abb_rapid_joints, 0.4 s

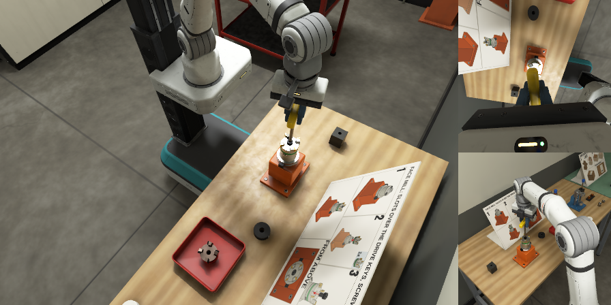R joints 22 19 84 0 77 -128, 556 -196 285, 0 0 -100, -96 -28 0, 17. Torso joints 416. Base. Camera 743 -632 864, -37 39 -84, 80 60 -8
MoveAbsJ [21.6,18.6,84.2,0.1,77.2,-127.9], vmax, fine, tool0;
g_MoveTo 17.4;
Set_torso [415.8];
Set_base [0.0,0.0,0.0];

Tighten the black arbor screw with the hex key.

MoveAbsJ [21.6,18.9,84.9,0.0,76.3,-156.0], vmax, fine, tool0;
g_MoveTo 0.3;
Set_base [0.0,-0.1,0.0];
